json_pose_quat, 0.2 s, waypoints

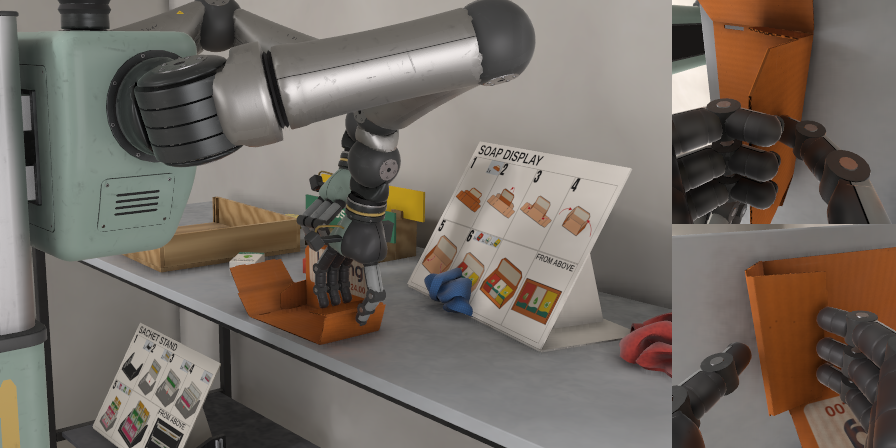R 424 -81 54, -1 24 -97, 0 97 24, 46, tips 0 -33 145, 23 31 147, 0 31 147, -23 31 146. L 493 53 96, -35 0 -94, 94 0 -35, 0, tips 0 0 145, 23 -11 108, 0 -11 108, -23 -11 108. Base. Camera -469 -1184 453, 61 77 -19, 79 -62 0
{"right": {"position": [0.424, -0.081, 0.054], "rotation": [0.003, 0.002, -0.993, -0.122], "gripper": 0.046, "thumb": [0.000, -0.033, 0.145], "index": [0.023, 0.031, 0.147], "middle": [0.000, 0.031, 0.147], "ring": [-0.023, 0.031, 0.146]}, "left": {"position": [0.493, 0.053, 0.096], "rotation": [0.125, -0.695, -0.697, 0.124], "gripper": 0.000, "thumb": [0.000, 0.000, 0.145], "index": [0.023, -0.011, 0.108], "middle": [0.000, -0.011, 0.108], "ring": [-0.023, -0.011, 0.108]}, "base": [0.000, 0.000, 0.000]}

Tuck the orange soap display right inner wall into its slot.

{"right": {"position": [0.424, -0.079, 0.054], "rotation": [0.003, 0.002, -0.993, -0.121], "gripper": 0.037, "thumb": [0.000, -0.028, 0.145], "index": [0.023, 0.026, 0.147], "middle": [0.000, 0.026, 0.147], "ring": [-0.023, 0.026, 0.146]}, "left": {"position": [0.493, 0.054, 0.091], "rotation": [0.126, -0.695, -0.697, 0.122], "thumb": [0.000, -0.002, 0.145], "index": [0.023, -0.012, 0.108], "middle": [0.000, -0.011, 0.109], "ring": [-0.023, -0.010, 0.109]}}
